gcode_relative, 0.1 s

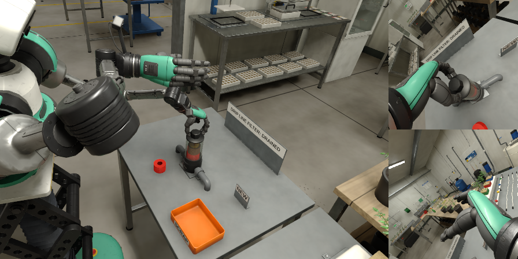R 476 -55 596, 92 36 -14, 38 -91 15, 96, tips 15 -12 123, 21 106 124, 4 106 125, -13 107 122, -28 104 102. L 577 108 209, -1 -1 -100, -99 -16 1, 47, tips 14 -15 124, 24 -77 125, 6 -78 125, -10 -40 60, -22 -40 55. Base. Camera 241 -728 910, 29 74 -61, 95 -31 8

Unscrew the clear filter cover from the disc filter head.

T2 G91 G1 X0.3 Y0.3 Z-0.2 A0.2 B0.0 C-11.5 S44.8
T2 M100 (little) 0.2 0.3 1.1
